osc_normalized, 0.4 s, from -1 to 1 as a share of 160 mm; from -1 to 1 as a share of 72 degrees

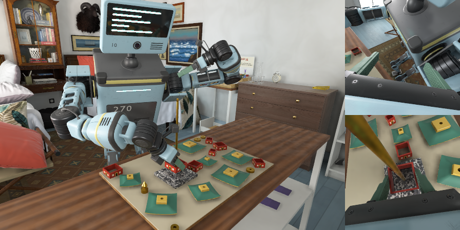R 551 71 67, -25 62 -75, 93 37 -1, 59. L 269 212 371, -44 -75 -50, -87 50 1, 110. Base. Camera 1223 -213 477, -89 35 -29, 37 93 2

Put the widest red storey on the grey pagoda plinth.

[0.005, -0.005, -0.053, 0.000, 0.000, 0.000, 0.04, 0.000, 0.000, 0.000, 0.000, 0.000, 0.000, -1.00, 0.000, 0.000, 0.000]
